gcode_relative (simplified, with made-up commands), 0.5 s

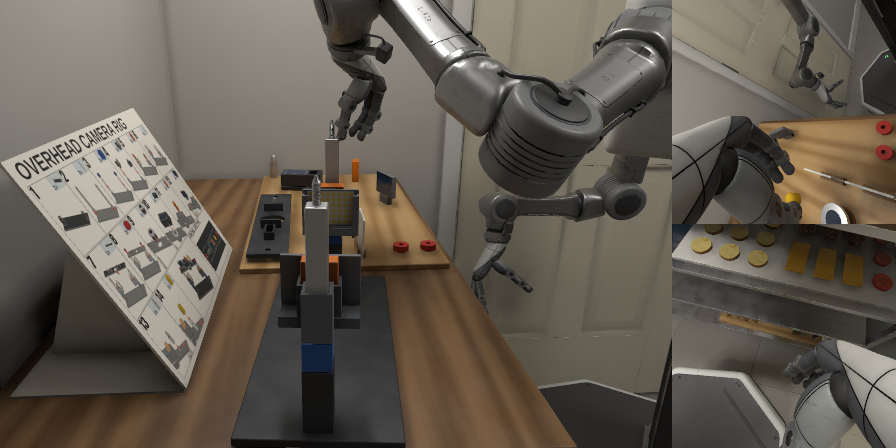R 300 -20 556, -62 1 -78, 73 36 -58, 104, tips 9 -10 133, 25 112 135, 7 113 135, -11 113 131. L 483 433 1025, 33 3 -94, 4 100 4, 29, tips 15 -28 134, 26 -74 135, 7 -74 135, -11 -43 72. Base. Camera 7 1220 1177, 51 -79 -33, -84 -54 0

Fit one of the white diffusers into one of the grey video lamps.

T2 G91 G1 X9.4 Y-25.9 Z-30.2 A0.2 B-3.0 C-19.6 S29.8
